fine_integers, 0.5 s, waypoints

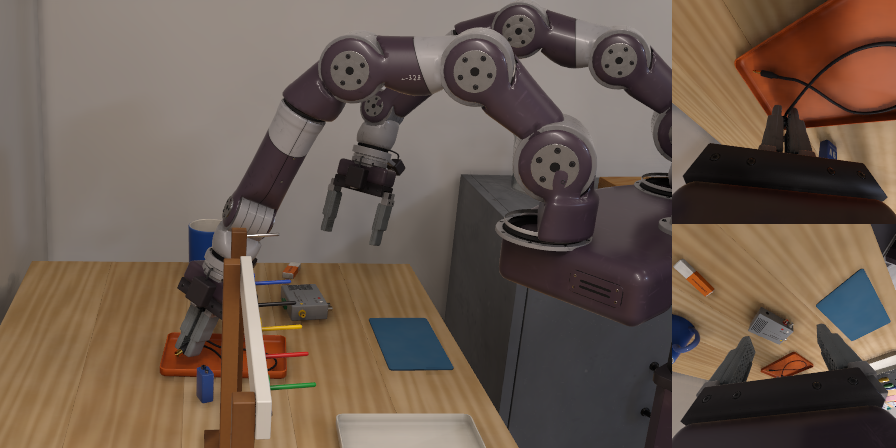R 485 136 138, -5 30 -95, -95 -30 -5, 88. L 451 501 35, 19 32 -93, -94 -22 -27, 10. Camera -565 1201 652, 68 -66 -32, -68 -73 6
48457,13599,13783,-23458,17128,3205,8777,45128,50124,3517,-21903,16762,617,959

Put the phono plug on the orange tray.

48446,13613,13762,-23456,17123,3203,8777,44880,50073,3382,-22129,16532,753,47
